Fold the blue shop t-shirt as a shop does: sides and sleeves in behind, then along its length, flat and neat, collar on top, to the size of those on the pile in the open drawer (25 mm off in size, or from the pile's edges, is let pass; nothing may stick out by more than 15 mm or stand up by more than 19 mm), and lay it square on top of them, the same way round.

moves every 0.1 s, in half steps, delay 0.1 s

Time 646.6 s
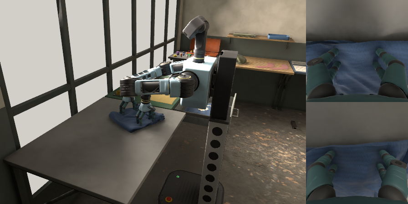C524 R460689632500600500578500563100t518442631i519558631m481558631r481442631e526618667 L490688595500600500423500437084t519551631i519450631m481451632r481549631e472605526

R517502500498514499500 L498504482498516499500
R522502500500518500500t500500501r500501501 L498504482500518500500
R523502501500520500500 L496502481500518500500
R526502501500520500500 L496502481500520500500
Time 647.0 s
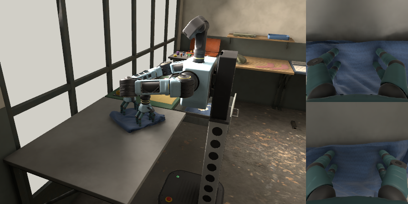C524 R462689632500600500583500556100t519441631i519558631m481558631r481441631e528619669 L490688592500600500418500443084t519551631i519450631m481451632r481549631e471604523

R527504499500522500500r500502501 L495504479500522500500
R529504500500524500500 L495504479500524500500
R532502500500524500500t500501501 L493504478500526500500
R534502499500526500500 L493502478497526501500
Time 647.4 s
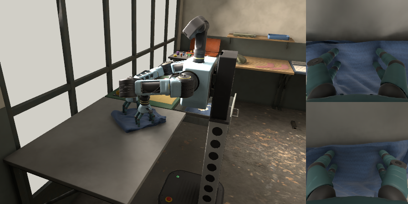C524 R466689632500600500589500546100t519441631i519558631m481558631r481441631e531619672 L489688589500600501412500453084t519551631i519450631m481451632r481549631e471604520

R536502497501526498500t500502500m500500499 L493502478497528501500
R536504497499528497500t500501500 L493504478497528501500
R538502497499528497500t500503500i500495501m500494501r500506501 L492504480500528500500
R539502495498530499500t500506501i500490501m500489502r500510501 L490504479500530500500
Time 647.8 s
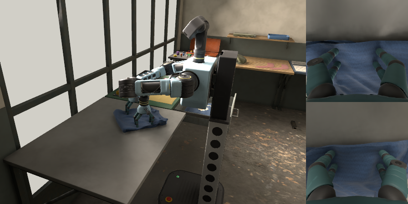C524 R471689632500600500594500533099t519442631i519558631m481558630r481442631e534619675 L488688586500600500406500467084t519551631i519450631m481451632r481549631e471603518

R541502494500530500500t500504501i500493501m500492502r500507501 L490502479500530500500
R541504494500530500500i500497500 L489502481500530500500
R540504491501530498500t500501500m500499500r500502500 L489504481500530500500
R540504491501530498500i500502500r500501500 L490504483500530500500
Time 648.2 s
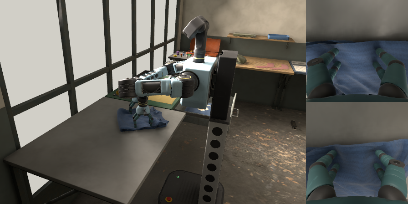C524 R477688631500600500598500517088t519445632i519550632m481550632r481447632e537620678 L486688584500600500402500482084t519551631i519450631m481451632r481549631e471602515

R540504491500530500500t500500499m500501500 L490504483499532502500
R541504489500530500500 L488502485499530502500
R541504489498528499500i500502499m500501500 L490502486500530500500
R539502488499528497500i500501499 L491502489500530500500
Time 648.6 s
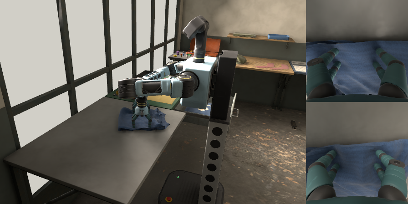C524 R483688630500600500600500501090t519445631i519551632m481551632r481447632e540621680 L484688581500600500400500498084t519551631i519450631m481451632r481549631e471601512

R538502487501528498500 L491504489500528500500
R536502486500528500500r500501500 L490504491500528500500
R536504486500526500500 L490502491500526500500
R533504486498524499500 L491502492499526502500
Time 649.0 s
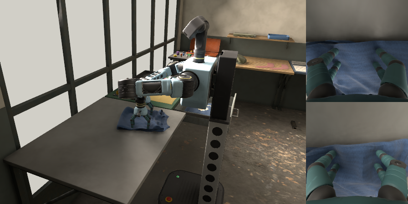C524 R489688628500600500599500486090t519445631i519551631m481552632r481446632e543622682 L483688580500600501401500513084t519551631i519450631m481451632r481549631e472601511

R533502486500522500500 L493502493499524502500
R531502487500522500500 L492504494497522501500
R529504486501522498500 L493504496498522499500
R526504486501520498500 L493502496500520500500
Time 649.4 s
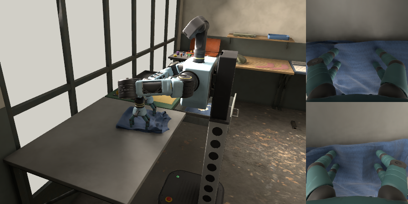C524 R494688626500600500597500474090t519445631i519551631m481552632r481446631e544623683 L481688579500600500403500525084t519551631i519450631m481451632r481549631e472601511

R523502487501518498500 L493502496500518500500
R522502488500516500500t500501500 L495504497500516500500
R518502491500512500500 L497504498500514500500
R513504495498508499500
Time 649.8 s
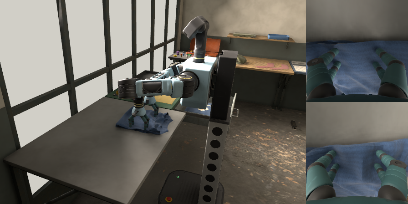C524 R497688624500600500594500465090t519445631i519551631m481552632r481446631e545624683 L480688579500600500406500534084t519551631i519450631m481451632r481549631e472600510

R508504496 L499502497
hold
hold
hold
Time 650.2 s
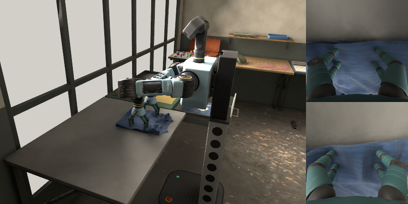C524 R498689624500600500593500462090t519445631i519551631m481552632r481446631e546624683 L480688579500600500407500537084t519551631i519450631m481451632r481549631e472600510

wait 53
B497500500
B487500500
L502502497499502502500 B471501501
R508500496502500501500 B457501501
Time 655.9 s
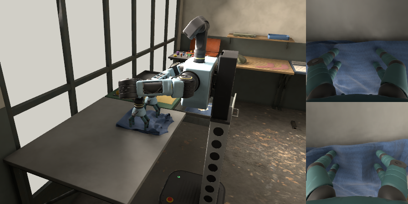C524 R502689622501600499593499462090t519445631i519551631m481552632r481445631e551624681 L484688577501600500407501537085t519552631i519451631m481452632r481550631e477600508

Rm500499499 L512502493 B449501501
B451501501
Rt500502501 B460502500
Rr500502500 B476501500
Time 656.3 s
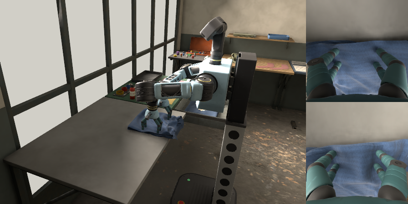C524 R523688614500600500593501462089t519446631i519551631m481551631r481446631e569624673 L505688568499600500407499537084t519552631i519451631m481452632r481550631e496600500

hold
Rt500501500
hold
Ri500499500 Lm500501500
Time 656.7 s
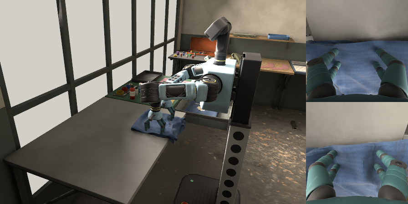C524 R524689613500600500593500463089t519447631i519553631m481552631r481448631e571624672 L505688568500600500407500537084t519551631i519450631m481450631r481549631e498600500

Rm500498501r500501500
L504502498500500500500
hold
Ri500499500
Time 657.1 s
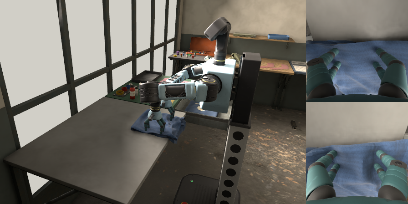C524 R524689613500600500593500462089t519447631i519552631m481551631r481448631e571624672 L506688568500600500407500537085t519551631i519451631m481451631r481549631e498600499

hold
hold
R501500498 L501500498
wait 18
R503502499
R506502499500502500500 L504504498500502500500
R509504497
R513502495500504500500 L508504496500504500500
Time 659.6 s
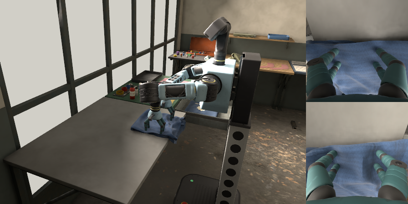C524 R524688613500600500592500462088t519447631i519551631m481551631r481448631e571624672 L506688568500600500407500538085t519551631i519451631m481451631r481549631e498600499

R514502493 L508502496500504500500
R517502492500504500500t500501500 L511502495500504500500
R517504492500504500500 L511502495500504500500
R517502492500504500500 L511504495500504500500
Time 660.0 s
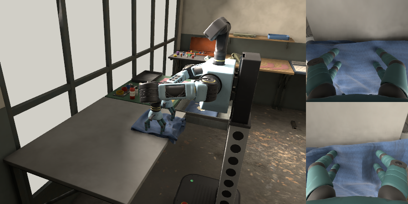C524 R526689612500600500592500460088t519447631i519551631m481550631r481447631e572625673 L507688568500600500408500540084t519551631i519451631m481452631r481549631e498600499

R516502494500504500500 L509502494500504500500
R513502495 L509502494500504500500
R511502495500502500500
hold
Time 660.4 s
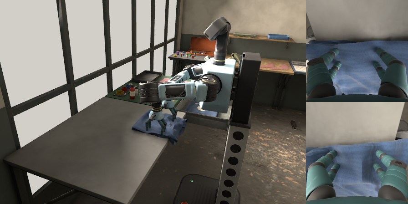C524 R528689611500600500591500458087t519447631i519551631m481550631r481447631e572625673 L508688567500600500409500541084t519552631i519451631m481452631r481549631e498600498

hold
hold
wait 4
R503496499 L503498499
R503488499m500501500 L503490499i500499500m500498500r500501500
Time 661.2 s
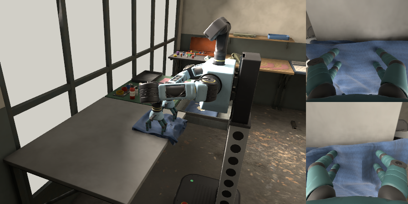C524 R528688611500600500591500458087t519447631i519551631m481550631r481447631e572625673 L508688567500600500409500542084t519552631i519451631m481452631r481549631e498600498

R503480499i500501500m500502500r500501500 L503482499i500498500m500497500
R503474499i500502500r500500501 L501476498r500502500
R503468499r500499500 L501470498r500501500
R501462498t500497500i500504500m500504500r500497500 L503466499t500503500i500496500m500496500r500504500
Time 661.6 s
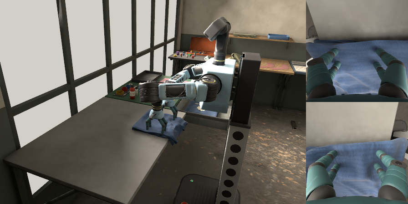C524 R529685611500600500591500458088t519448631i519552631m481552631r481447631e572624673 L508685567500600500409500542085t519551631i519450631m481450631r481551631e498599497

R498458499 L500462500
R496458499t500495500i500505500m500506500r500495500 L498460499t500505500i500494500m500495500r500505500
R490456500 L494458498498500499500i500496500r500504500
R487456501500498500500t500495500i500505500m500505500r500495500 L491456499498498499500t500505500i500495500m500494500r500505500
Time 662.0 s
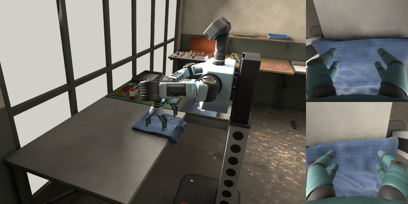C524 R528678611500600500591500458098t519443631i519557631m481557631r481443631e571621674 L508679567500600500409500542096t519556632i519445631m481445632r481555631e498596496

R483456500500496500500i500504500r500496500 L487456498i500496500r500504500
R478456500t500495500i500506500m500505500r500495500 L485458497500496500500t500505500i500495500m500494500r500506500
R476460500500496500500i500504500 L484460499500496500500i500496500r500504500
R476464500500496500500t500496500i500505500m500505500r500495500 L484462499500496500500t500504500i500495500m500495500r500505500
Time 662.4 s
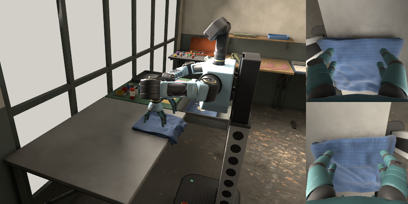C524 R525672611500600500592500460110t519437631i519563631m481563631r481437631e569619673 L505672566500600500408500540107t519562631i519439631m481438632r481561631e499593494

R477468502500496500500t500497500 L484466499500496500500
R481472499500496500500 L487472498
R487480501 L491480499
R494488498502498501500 L496490499499498502500
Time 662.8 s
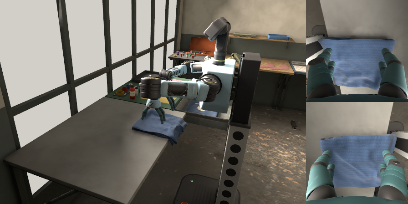C524 R521667611500600500592500462112t519434631i519566631m481566631r481434631e567617672 L503667566500600500408500539112t519564631i519435631m481435631r481565631e499591493

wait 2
L503500499500500500500
R502500501
hold
B495499500
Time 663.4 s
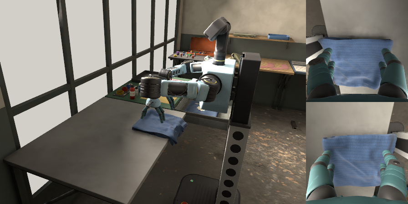C524 R521667611500600500593500462112t519434631i519566631m481566631r481434631e566617672 L503667566500600500408500538112t519564631i519435631m481435631r481565631e499591493

B487497500
B476494500
B467492500
B458490500
